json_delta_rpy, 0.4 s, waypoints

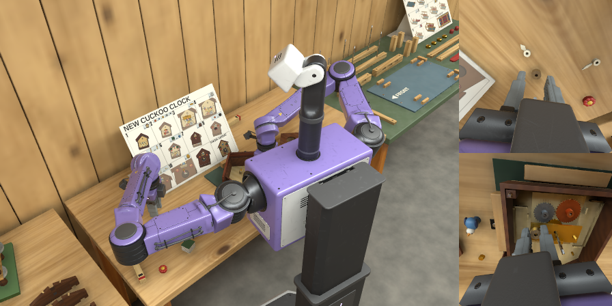R 323 -39 910, 0 0 -100, -45 89 0, 18. L 387 381 894, 0 0 -100, -79 61 0, 34. Base. Camera -691 637 2031, 68 -35 -64, -50 -87 -5

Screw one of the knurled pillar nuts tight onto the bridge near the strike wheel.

{"right": {"position": {"x": 0.2, "y": 0.1, "z": 0.0}, "rotation": {"roll": 0.0, "pitch": 0.0, "yaw": -64.9}, "grip": 0.00}, "base": {"forward": -0.1, "left": 0.0, "turn_left": 0.0}}
